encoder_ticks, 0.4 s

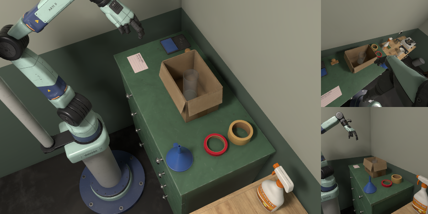R joints 51 -24 32 78 1 92 46, 336 6 1320, 13 21 -97, 54 -84 -11, 96, tips 15 -12 123, 24 105 124, 6 106 125, -10 40 69, -21 38 61. Camera 151 -807 2014, 18 52 -83, 91 -40 -6
2626,1776,2418,2930,2063,3095,2567,96,15,-12,123,24,105,124,6,106,125,-10,40,69,-21,38,61

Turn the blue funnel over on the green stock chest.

2553,1736,2239,3062,2141,2949,2418,61,15,10,124,24,81,126,6,84,125,-10,40,66,-21,39,60
